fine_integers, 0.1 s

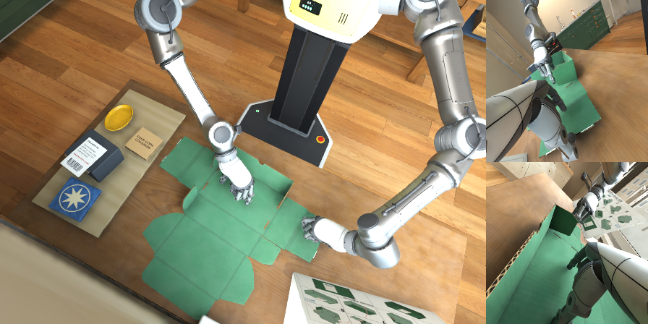R 632 -10 16, 19 -1 -98, 32 94 5, 67, tips 9 -11 132, 16 97 137, 6 47 80, -11 43 72. L 645 261 21, -1 -13 -99, 10 99 -13, 30, tips 14 -17 123, 17 -78 124, 7 -47 80, -11 -43 71. Base. Camera 1016 106 989, -45 -13 -88, -44 89 9
63152,-975,1639,4928,29126,304,6684,869,-1099,13205,1619,9738,13685,619,4672,7984,-1078,4330,7174,64515,26129,2056,-1593,-31239,2105,2979,1402,-1655,12310,1679,-7835,12380,695,-4672,7990,-1071,-4319,7131,0,0,0

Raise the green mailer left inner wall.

63095,-1124,-91,5003,29260,-199,5229,986,-463,13363,1911,9922,13713,617,4674,7993,-1078,4407,7116,64573,25438,2812,-1680,-31199,2208,1442,1701,-3301,12011,1671,-7845,12383,697,-4674,7940,-1069,-4323,7080,8,-4,-5
